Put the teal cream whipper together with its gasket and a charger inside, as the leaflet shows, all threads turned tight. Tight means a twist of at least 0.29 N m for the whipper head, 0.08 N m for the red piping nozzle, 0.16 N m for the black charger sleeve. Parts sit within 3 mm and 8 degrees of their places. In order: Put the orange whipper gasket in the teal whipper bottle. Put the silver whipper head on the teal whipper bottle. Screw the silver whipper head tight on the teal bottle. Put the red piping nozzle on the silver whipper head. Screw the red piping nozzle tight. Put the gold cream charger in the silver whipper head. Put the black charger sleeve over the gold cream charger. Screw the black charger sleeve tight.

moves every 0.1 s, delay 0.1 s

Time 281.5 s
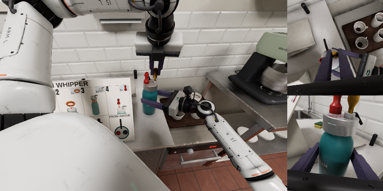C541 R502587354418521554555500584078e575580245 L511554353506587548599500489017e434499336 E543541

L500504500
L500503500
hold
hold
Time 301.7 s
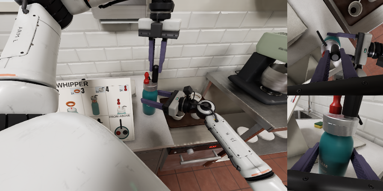C541 R502587354418521554555500584078e575580245 L511551352500600500589500455026e439500337 E543541

L499500501501558500500e501506503
L499500501501558500500
L499500501501557500500
L500500501501558501500
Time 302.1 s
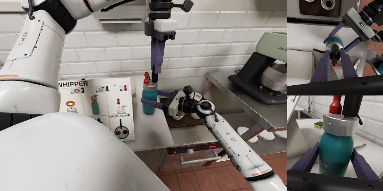C541 R501587354418521554555500584078e575580245 L511551352501600500523499403026e439503339 E543541

L500500501501558501500e503504503
L500500501501558500500
L499500501501558500500
L500500501501558500500
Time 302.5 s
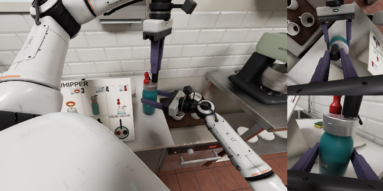C541 R502587354418521554555500584078e575580245 L511551351500600499440500420026e440506341 E543541

L500500501501558500500e502504502
L500500501501558500500e500498499
L500500501501558500500e499496498
L500500501501558500500
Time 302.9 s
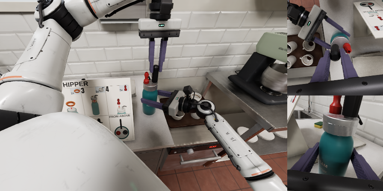C541 R502587354418521554555500584078e575580245 L511551352500600499400500496026e441508342 E543541

L500500501501558500500
L500500501501558500500e502504502
L500500501501558500500
L500500501501554500510
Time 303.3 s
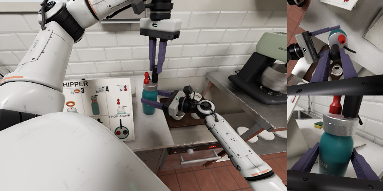C541 R502587354418521554555501584078e575580245 L511551351500600499433501574026e441510342 E543541

L500500501501537500500
L500500501501517500500
L500500501501505500500
hold
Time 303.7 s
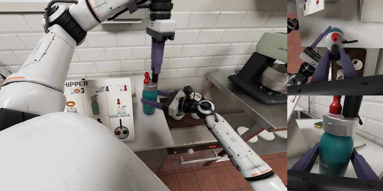C541 R502587354418521554555500584078e575580245 L511551352500600499473501596035e442512343 E543541

hold
hold
hold
L500500500500476500500e499495498
L500500500500451500500
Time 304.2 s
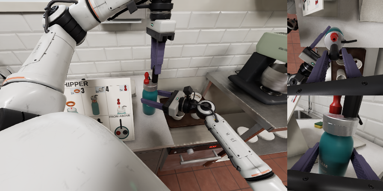C541 R502587354418521554555500584078e575580245 L511551352500600500473500596036e442512343 E543541

L500499500500443500500e497487494
L500500500500442500500e496485493
L500500500500442500500
L500500500500442499500e498492496
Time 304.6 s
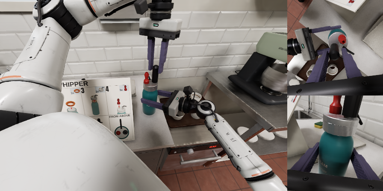C541 R502587354418521554555500584078e575580245 L511551352500600500412499548036e440507341 E543541

L500500500500442499500
L500500499499442499500
L500500500499442500500e499492496
L500500501500442500500
